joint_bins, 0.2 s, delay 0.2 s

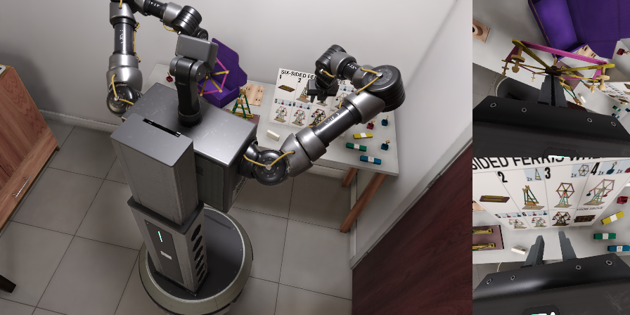R joints 126 34 -126 108 -56 8 -42, 580 -253 203, 32 9 -94, 41 -91 6, 30. L joints 125 34 -106 130 -70 12 41, 454 192 225, 21 -9 -97, 55 -81 19, 3. Torso joints 561. Base. Camera -501 -404 1174, 54 25 -80, 47 -88 5

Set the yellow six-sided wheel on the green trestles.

115 144 137 116 124 109 148 69 142 89 122 127 126 117 137 1 129 128 128 128
